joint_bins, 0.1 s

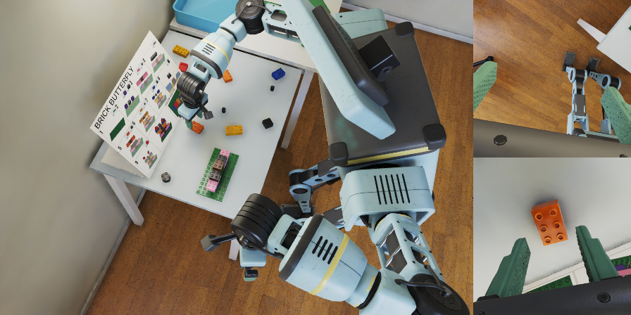R joints 103 37 -100 88 -98 73 -90, 532 -211 799, -1 0 -100, 59 81 -1, 49. L joints 15 127 28 111 130 -90 34, 385 355 1176, 0 0 -100, 0 -100 0, 110. Torso joints 427. Base. Camera 458 553 2023, -6 -45 -89, -100 2 5

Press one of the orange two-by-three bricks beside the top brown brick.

128 128 128 127 128 128 127 114 128 128 128 128 128 128 128 255 128 128 128 128
